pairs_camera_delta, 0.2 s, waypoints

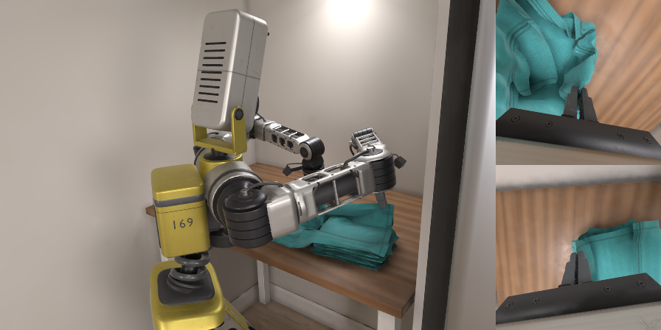R 401 114 1187, 35 89 30, -43 43 -79, 2. L 224 136 1304, 14 89 43, 46 -44 77, 6. Base. Camera 1424, -6 -95 -31

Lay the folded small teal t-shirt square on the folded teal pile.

R: position x=-4 y=+6 z=-8 rotation rx=+2.0 ry=-0.1 rz=-1.8 grip=-1 | L: position x=-3 y=+5 z=-4 rotation rx=+1.6 ry=+0.2 rz=-0.8 grip=+1 | base forward=+0 left=+0 turn_left=+0.0
